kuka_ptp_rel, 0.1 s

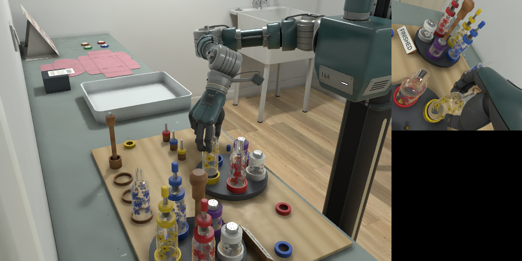R joints 81 36 -82 110 60 -67 43, 531 23 146, -1 0 -100, 82 57 -1, 34, tips 15 20 124, 23 68 125, 6 70 125, -10 43 56, -22 42 51. Torso joints 618. Base. Camera 930 747 621, -39 -79 -47, -90 44 0

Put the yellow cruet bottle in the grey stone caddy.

PTP_REL {A1 -0.25, A2 0.08, A3 -0.09, A4 0.19, A5 -0.33, A6 0.10, A7 0.17}
GRIP(19.0)
